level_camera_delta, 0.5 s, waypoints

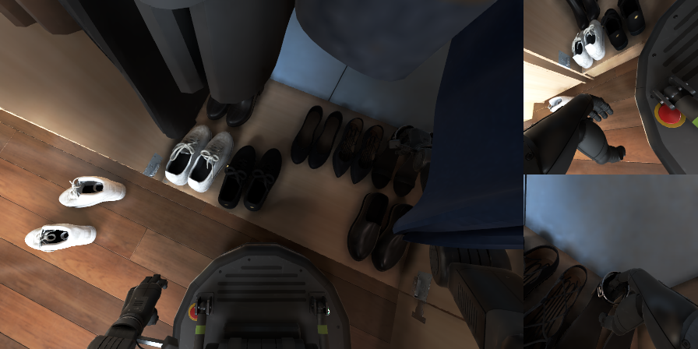R 506 777 292, 4 99 9, 43 -10 90, 37, tips 15 21 124, 23 73 125, 6 73 125, -10 40 66, -22 39 60. L -288 698 -201, -12 94 -33, -1 -33 -94, 63, tips 15 -8 124, 21 -86 125, 4 -86 125, -13 -86 122, -27 -88 110. Base. Head 0 46. Camera 868, 0 97 23, 100 0 0

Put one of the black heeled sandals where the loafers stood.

R500503500500500500491t500505500i500496500m500496500r500500501l500500500 L500500500500500500501t500500500i500500500m500501500l499498499 B500500500
